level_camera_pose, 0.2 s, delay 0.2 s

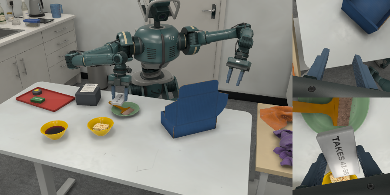R -149 696 1338, -5 98 -17, 96 0 -28, 56. L 437 628 1367, -29 89 -34, -77 -1 64, 45. Base. Camera 811, -1 46 89, 100 2 0
R463674585495598483596500472056 L609657592471589466423499564045 B500500500

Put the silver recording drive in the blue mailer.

R487674578499598482600500492050
